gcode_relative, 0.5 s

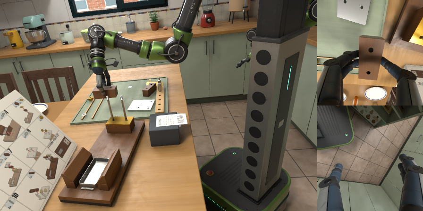R 151 -224 856, 42 -2 -91, 91 -4 42, 126, tips 0 -75 146, 12 74 147, -12 74 147. L 327 635 1004, 0 0 -100, -77 64 0, 40, tips 0 28 144, 12 -29 146, -12 -29 146. Base. Camera -565 976 1386, 72 -50 -47, -62 -78 -11

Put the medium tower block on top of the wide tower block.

T2 G91 G1 X-103.1 Y22.6 Z66.8 A0.0 B-0.1 C-5.6 S25.3
